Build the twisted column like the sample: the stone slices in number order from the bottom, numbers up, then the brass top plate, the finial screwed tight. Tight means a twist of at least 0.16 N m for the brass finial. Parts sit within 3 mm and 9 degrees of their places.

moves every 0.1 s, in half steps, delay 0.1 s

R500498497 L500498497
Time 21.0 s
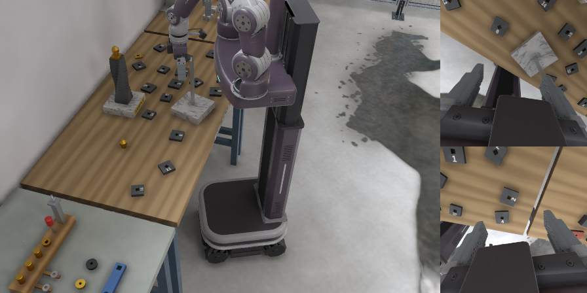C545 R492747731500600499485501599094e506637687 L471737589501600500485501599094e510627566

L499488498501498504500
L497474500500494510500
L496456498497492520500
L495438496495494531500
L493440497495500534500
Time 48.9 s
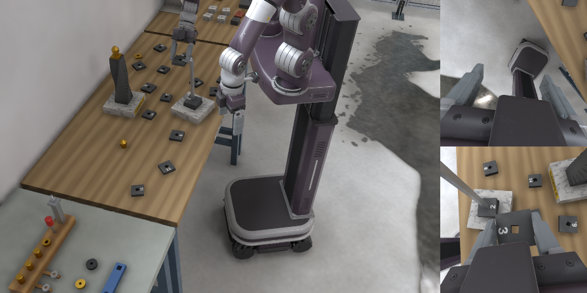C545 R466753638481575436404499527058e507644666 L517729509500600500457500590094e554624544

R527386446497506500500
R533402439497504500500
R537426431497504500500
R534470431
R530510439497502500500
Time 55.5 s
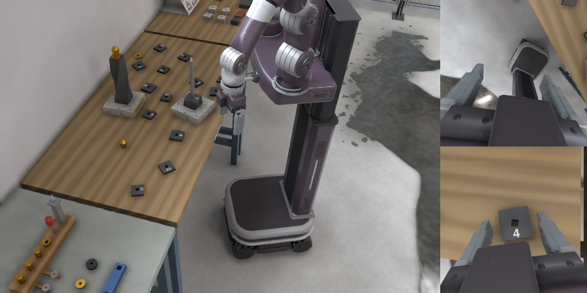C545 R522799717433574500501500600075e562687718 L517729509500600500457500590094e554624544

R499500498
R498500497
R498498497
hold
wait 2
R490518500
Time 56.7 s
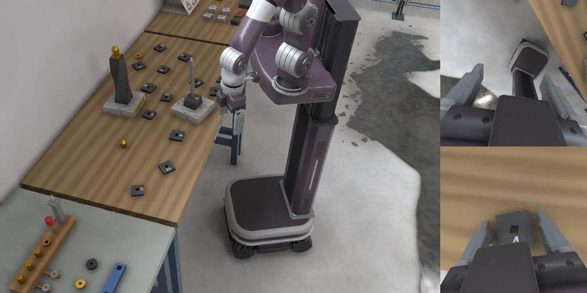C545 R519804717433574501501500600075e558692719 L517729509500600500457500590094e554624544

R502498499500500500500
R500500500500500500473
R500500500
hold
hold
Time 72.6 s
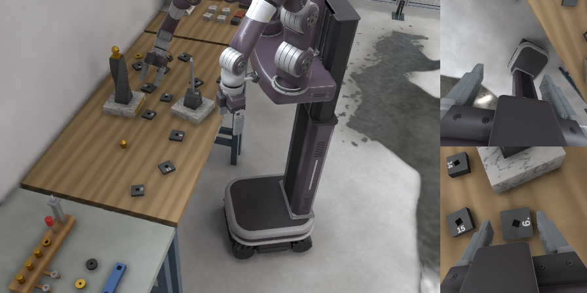C545 R426799653469575441412500547073e482698676 L517729509500600500457500590094e554624544

hold
hold
R494516492501502502500
R489532485
R493524487
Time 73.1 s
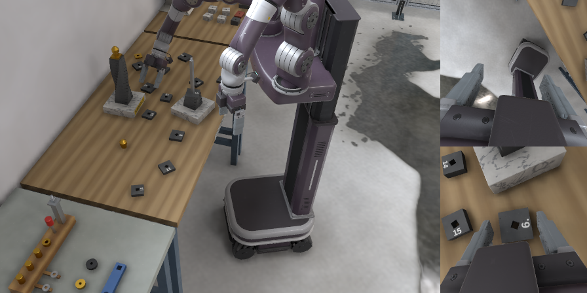C545 R425803652468575442412500548073e482702675 L517729509500600500457500590094e554624544

R498510494
hold
hold
hold
R500498500500502500473
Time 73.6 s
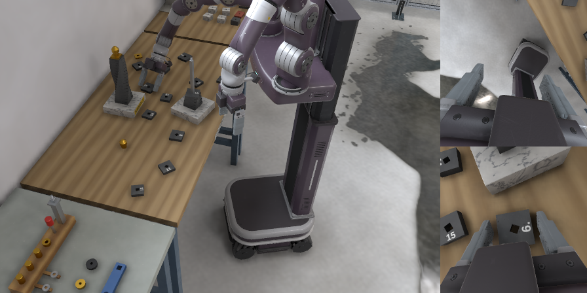C545 R425805651468575442412500548073e481704674 L517729509500600500457500590094e554624544

hold
hold
hold
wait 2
R504478499
R508454497498496501500
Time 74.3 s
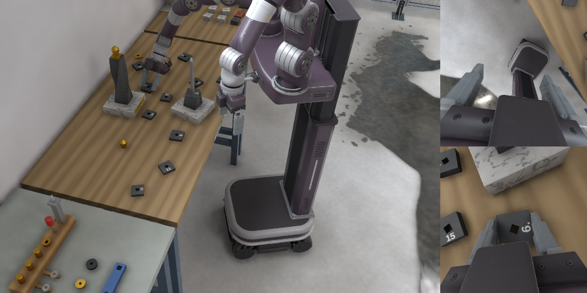C545 R425803651467575442413500549055e481702674 L517729509500600500457500590094e554624544

R523426481500482500500
R541406465500468500500
R554400456500462500500
R562400450499462498500
R564398452499470498500
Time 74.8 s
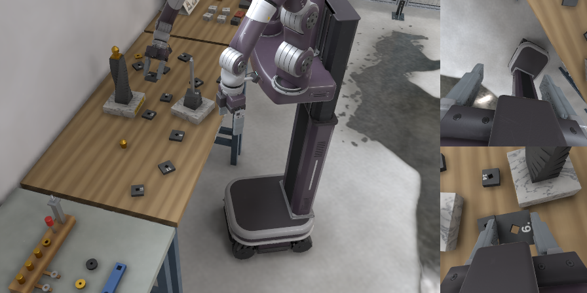C545 R436779642482575436403499525055e484678671 L517729509500600500457500590094e554624544

R562398455499478498500
R563398457498484497500
R564396459499488498500
R562396460499490498500
R561396461499492498500
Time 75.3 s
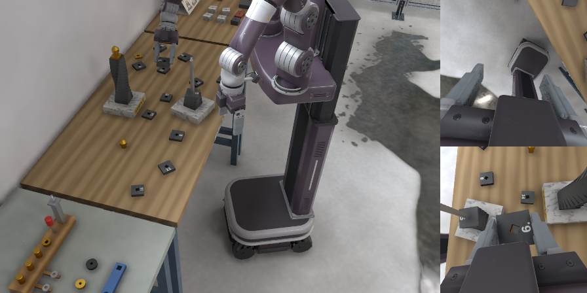C545 R452751631491575434401499513055e497651663 L517729509500600500457500590094e554624544

R562396460499492498500
R564402459499492498500
R570424454499492498500
R574452452499492498500
R567486456
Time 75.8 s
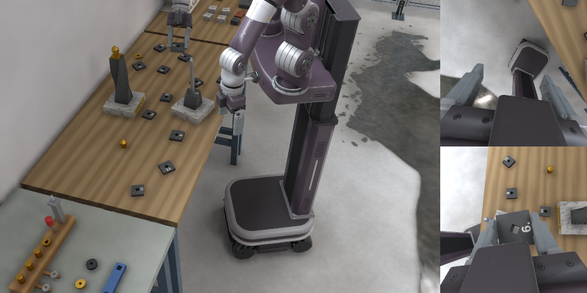C545 R470729619494575434400499507055e517632655 L517729509500600500457500590094e554624544

R556514465497496500500
R540518476
R527512486499498498500
R514506495
R507502500
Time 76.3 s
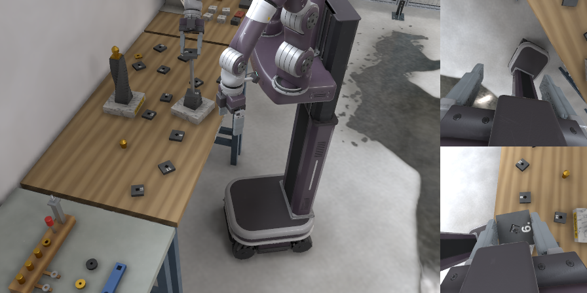C545 R479733613496574433400500505055e520632652 L517729509500600500457500590094e554624544

hold
hold
R501506502
R503516500500502500500
R503520500
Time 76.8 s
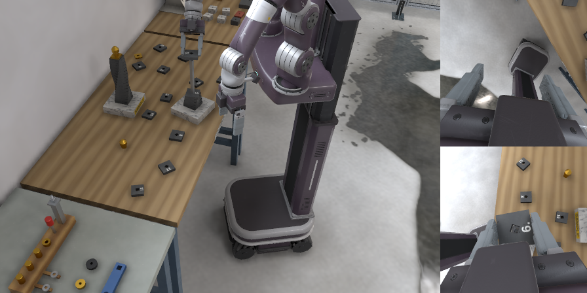C545 R480736613496574433400500506055e518633652 L517729509500600500457500590094e554624544

R501520502
R501524502
R501534502
R503564500
R502592499
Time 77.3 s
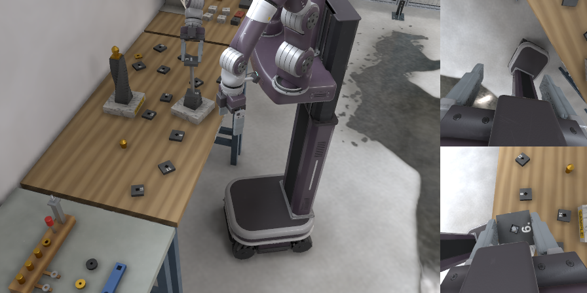C545 R479746613496574433400500506055e511640652 L517729509500600500457500590094e554624544

R503608500
R503612500
R503604500
R503586500
R503560500
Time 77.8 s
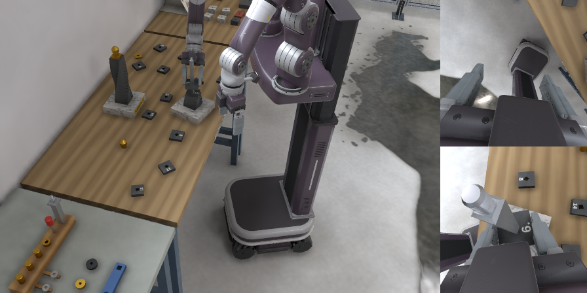C545 R480776613496574433400500506055e495663652 L517729509500600500457500590094e554624544

R503534500501500502516
R503514500
hold
hold
hold
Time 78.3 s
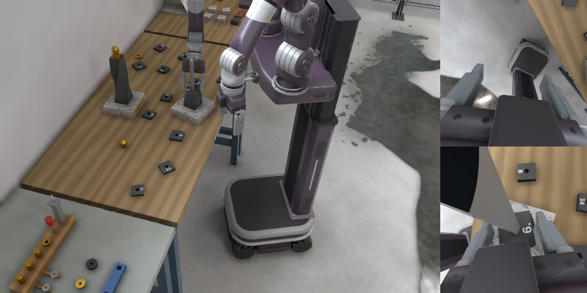C545 R480779613496574433400500506071e493668652 L517729509500600500457500590094e554624544

hold
hold
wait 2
R502498503
hold
hold
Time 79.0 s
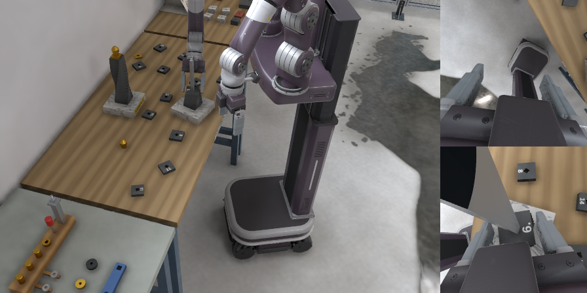C545 R480779613496574433400500506071e493668652 L517729509500600500457500590094e554624544

hold
R503486518500500500504
R502474540500502500500
R498474573500506500497
R495486602499510498500
R487506618499514498500
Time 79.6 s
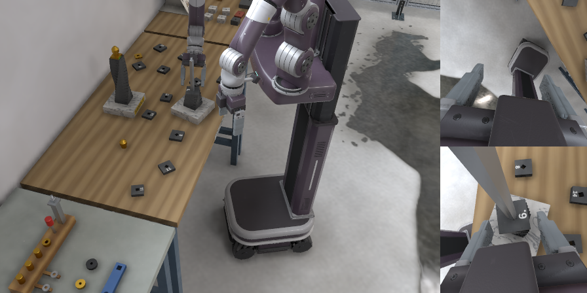C545 R479775625494574433400500509072e495663665 L517730508500600500457499590094e554624544

R482526622500518500500
R479532621502520499500
R479532621502520499500
R482532622503520500500
R483530623503522500500
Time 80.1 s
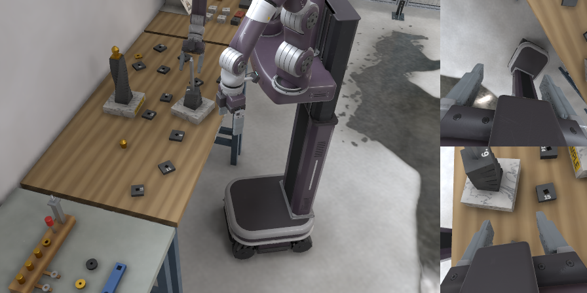C545 R473783661481574435404500528072e498673690 L517729509500600500457500590094e554624544

R484524625501522502500
R487522625501520502500
R488520627502520499500
R490520626502520499500
R489520621503520500500
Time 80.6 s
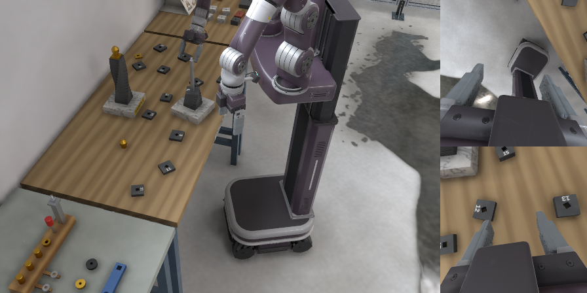C545 R469789696470574440411501546072e507684709 L517729509500600500457500590094e554624544

R489520614503520500500
R490526591503516500500
R488532565501512502500
R488532538501510502500
R492526516
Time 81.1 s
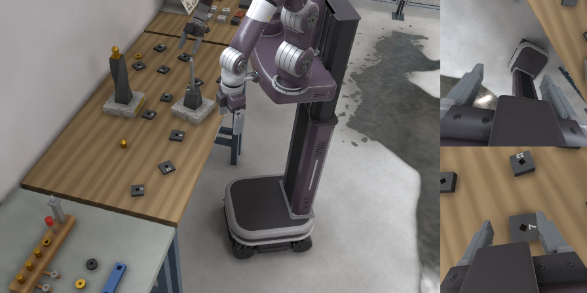C545 R465796718462574444417500556072e511699717 L517729509500600500457500590094e554624544

R495512504
R499502498
R502498499502502499500
R502498499
hold
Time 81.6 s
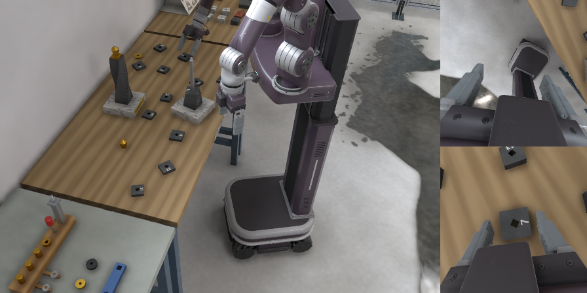C545 R464799719461574445418500558072e511701717 L517729509500600500457500590094e554624544

hold
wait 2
R502496496
hold
hold
R502498499
